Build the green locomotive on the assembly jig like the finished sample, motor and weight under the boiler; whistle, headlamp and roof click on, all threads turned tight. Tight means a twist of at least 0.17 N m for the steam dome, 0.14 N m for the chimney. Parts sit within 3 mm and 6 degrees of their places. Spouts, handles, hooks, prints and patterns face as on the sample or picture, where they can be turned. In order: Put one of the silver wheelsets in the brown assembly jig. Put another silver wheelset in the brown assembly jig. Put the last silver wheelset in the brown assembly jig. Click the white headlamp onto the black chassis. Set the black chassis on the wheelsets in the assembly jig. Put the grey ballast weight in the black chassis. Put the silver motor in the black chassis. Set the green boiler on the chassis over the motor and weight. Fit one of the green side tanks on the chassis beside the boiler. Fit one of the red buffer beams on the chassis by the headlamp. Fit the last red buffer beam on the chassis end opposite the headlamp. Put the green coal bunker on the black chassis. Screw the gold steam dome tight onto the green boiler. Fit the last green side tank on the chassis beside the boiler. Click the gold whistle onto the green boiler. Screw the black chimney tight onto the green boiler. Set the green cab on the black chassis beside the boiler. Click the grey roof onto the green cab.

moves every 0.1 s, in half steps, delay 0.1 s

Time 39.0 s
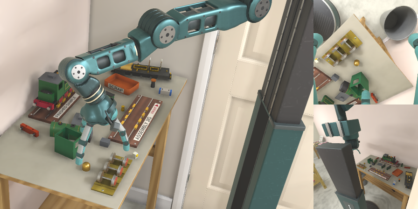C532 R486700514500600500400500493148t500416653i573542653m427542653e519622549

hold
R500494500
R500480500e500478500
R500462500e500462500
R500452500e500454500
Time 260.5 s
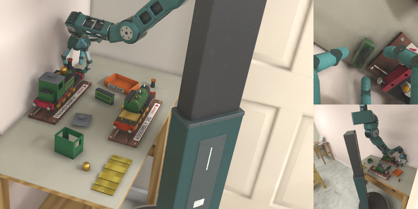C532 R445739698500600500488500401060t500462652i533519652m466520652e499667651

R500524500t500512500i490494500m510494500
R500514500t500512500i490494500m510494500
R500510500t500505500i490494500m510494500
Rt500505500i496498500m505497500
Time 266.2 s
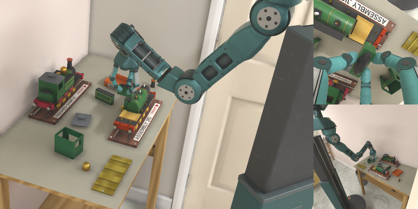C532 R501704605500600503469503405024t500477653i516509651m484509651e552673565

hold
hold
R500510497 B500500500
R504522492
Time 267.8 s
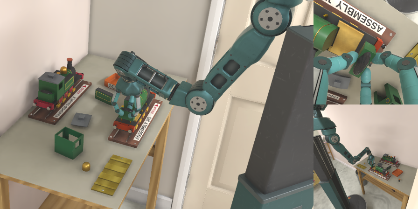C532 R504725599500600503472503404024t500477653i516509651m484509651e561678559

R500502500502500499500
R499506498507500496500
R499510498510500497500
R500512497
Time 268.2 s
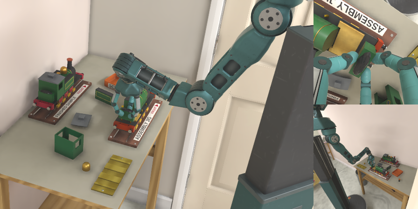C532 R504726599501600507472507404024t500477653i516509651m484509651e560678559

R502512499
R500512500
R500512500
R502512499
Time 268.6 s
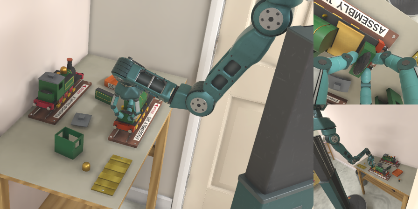C532 R504729599501600508472508404024t500477653i516509651m484509651e561678558

R502512499
hold
hold
hold
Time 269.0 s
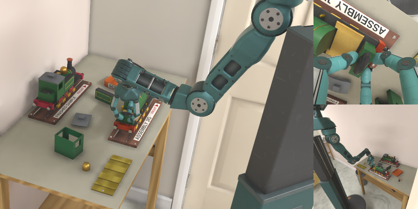C532 R504730599501600508472508404024t500476653i516509651m484509651e561678558

Rt500507498i495497498m505497498
R500502500t500499500i499500500m501500500
R500500500i501500500m499500500
R500496500t500499500i501501500m499501500
R500486500t500499500i502501500m498501500
R499474498502500499500t500498500i503502500m497501500
R490458488505496496500t500492499i509505500m491505500
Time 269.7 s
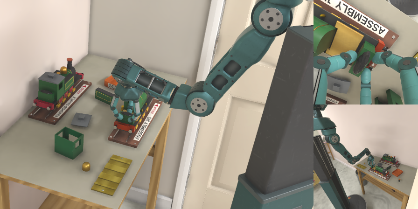C532 R504728599502600508472508404029t500474653i518510651m482511651e561678558

R479450471506490492500t500488499i514508501m486508501
R461460446502484490500
R451480424495476491500
R443504409486470493500
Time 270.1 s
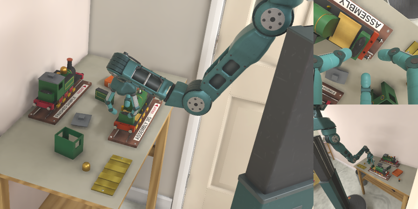C532 R498720591506599511481512402056t500462652i531518652m469518652e554676555

R444520404481468495500i502501501
R446532402477468498500
R450536404476470499500
R456538412477474501500
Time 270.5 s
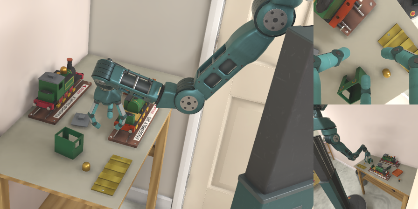C532 R487724571508600499504499400060t500461652i533519653m468519652e548672550

R459538422477478503500
R467538434477482503500
R473536445477486503500
R480532457480490504500
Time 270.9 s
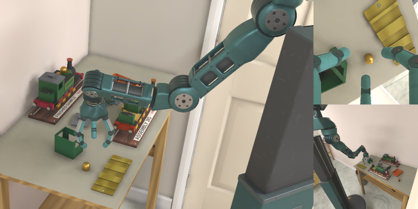C532 R479732555509598484519483403060t500461652i533519653m468519652e543669547

R485530466483494504500
R489526478488498505500
R495520488493500504500
R499512496
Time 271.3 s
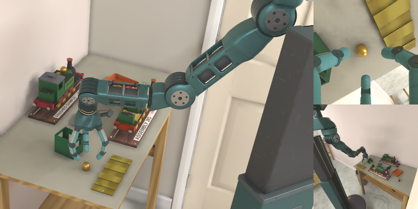C532 R476738548507596474523473406060t500461652i533519653m468519652e541668547

hold
hold
hold
R500518500t500505500i495497500m504498500
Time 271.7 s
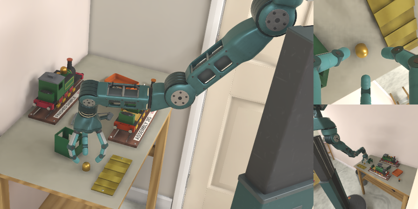C532 R476739548507596473523473407059t500462652i533519653m468519652e541668547

R500534500
R500536500t500505500i495497500m504498500
R500524500t500505500i495497500m504498500
R500516500t500505500i495497500m504498500
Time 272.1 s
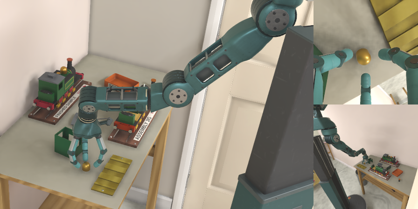C532 R476745548507596473523472407048t500468652i527516653m472516652e539666547

R501510502t500505500i495497500m504498500
Rt500505500i495497500m504498500
R500502500t500505500i495497500m504498500
Rt500505500i495497500m504498500
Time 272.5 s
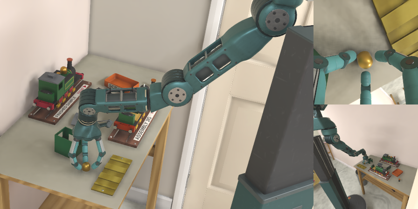C532 R476747548507596473523473407035t500474652i521512653m477514652e539666547

R500500500t500505500i495497500m504498500
Rt500505500i495497500m504498500
Rt500505500i495497500m504498500
Rt500499500i499500499m504498500
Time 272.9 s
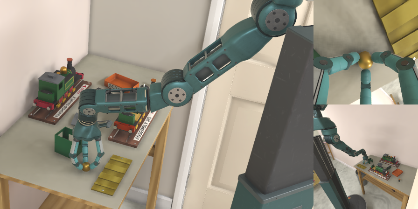C532 R476747548507596473523473407025t500480653i517510653m481511652e539666547

Rt500499500m504498500
Ri500500499m504498500
Rt500506498i493496497m504498498
Rt500508497i489494496m507496496
Ri490494496m506497496
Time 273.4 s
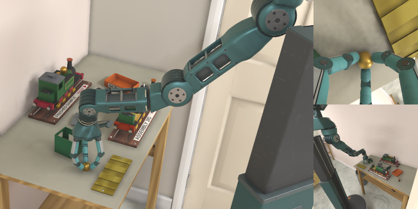C532 R476747548507596473523473407023t500480652i517510652m483510652e539666547

Rt500507497m507496496
Rt500508497i489494495m509495496
hold
hold
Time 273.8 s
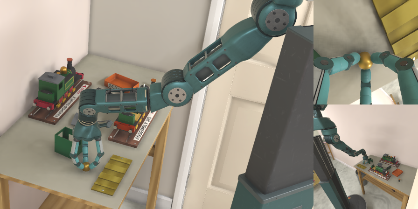C532 R476747548507596473523473407021t500480652i516509653m484509652e539666547

R500486500
R500472503500498500500
R496456511506488495500
R491442523514478491500
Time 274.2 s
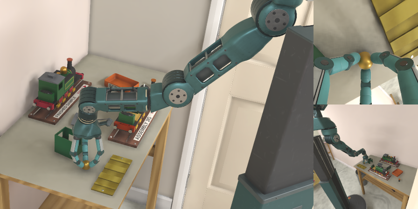C532 R476743549507596474524473407021t500480652i516509653m484509652e540666548

R483428540518472490500t500509496i487493494m510494495
R483424558520470489500t500510496i486493493m511494494
R482428579514470489500t500511495i485492492m512493493
R485436598505470491500i485492492m512493494
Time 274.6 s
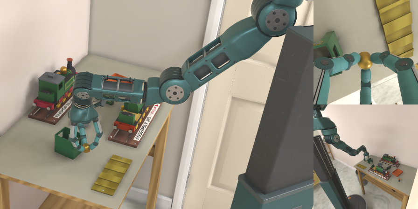C532 R473729558518598489541482411021t500480652i516509653m484509652e535662549

R488450611496472493500i485492492
R490462617491472495500i485492492
R495474613486474499500t500509496i487493493m510494495
R496480605487476503500t500507497i489495495m508495497
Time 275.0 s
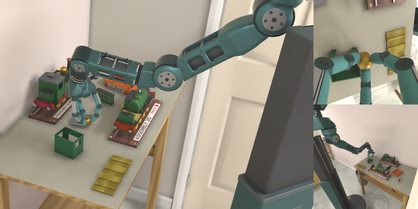C532 R471719581525596490557477421021t500481652i516509652m484509652e531656562

R498484592488480505500i489495495
R500486578489482506500i489495495m508495496
R502490566491486508500t500508497i489495495
R500492554492488506500i488495495
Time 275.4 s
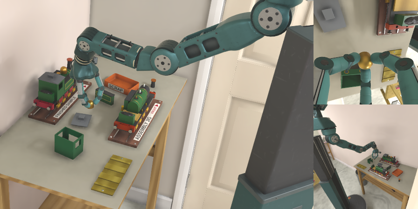C532 R471716599524596484568472432021t500480652i516509653m484509652e531652573

R502494540494492505500i488495494
R500494528497494505500i488495494
R501498514i488495494
Ri488495494
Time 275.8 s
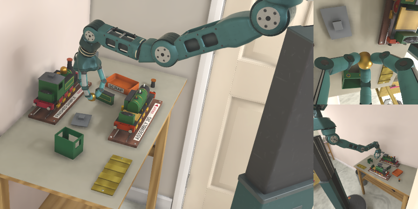C532 R471715607521596482573472438021t500480652i516509653m484509652e531650578

Ri488495494
Ri488495494
Ri488495494m508495496 B500500499
Ri488495494 B497500491
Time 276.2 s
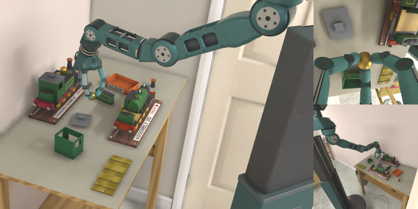C532 R471715607521596482573473437021t500480652i516509652m484509652e531650578

Ri488495494 B493500476
R501498502i488496494 B487500458
R506496501i488496494 B483501443
R506496501i488496494 B480501434
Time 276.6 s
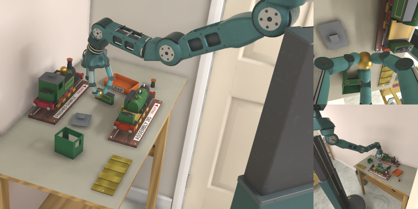C532 R481715617519596480566472430021t500480652i516509652m484509652e539650581

R506498501i488496495 B479501430
Ri488496495 B479501432
Ri488496495 B481501437
Ri488496494 B484501447
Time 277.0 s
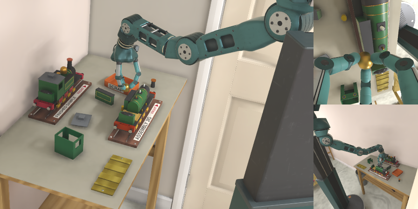C532 R505715632514596477551473418021t500480652i516509652m484509652e554650586

R497500500i488496494 B489501462
R497500500i488496494 B494500480
Ri488496495
R494502499i488496495m508495496
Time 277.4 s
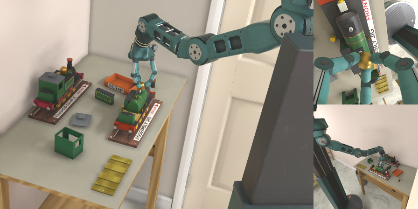C532 R514714635513596476545473415021t500480652i516509652m484509652e559650586

Ri488496495m508495496
Ri488496495m508495496
Ri488496495m508495496
Ri488496495m508495496
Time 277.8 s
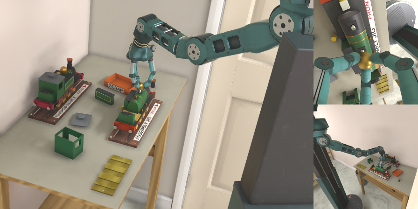C532 R513715635513596476545473415021t500480652i516509652m484509652e559650586

Ri488496495m508495496
R501500502i488496495m508495496
Ri488496495m508495496
Ri488496495m508495496
